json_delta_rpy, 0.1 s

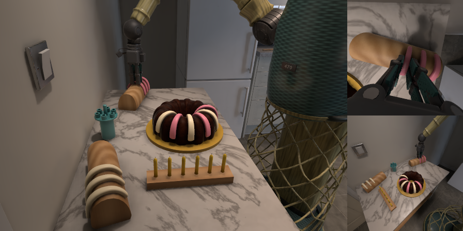R 638 -491 103, 0 -1 -100, -62 -78 1, 18. Base. Camera 1012 528 462, -45 -77 -46, -87 49 2

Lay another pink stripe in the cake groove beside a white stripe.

{"arm": {"position": {"x": 0.0, "y": -0.2, "z": 5.9}, "grip": 0.12}}
